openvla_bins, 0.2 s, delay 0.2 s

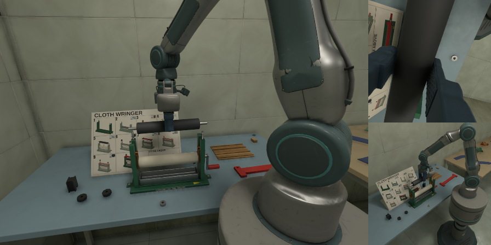R -56 21 645, 3 95 32, 14 32 -94, 43. Base. Camera 481, -2 -94 -33

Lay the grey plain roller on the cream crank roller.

128 148 135 128 128 128 94 128 128 128
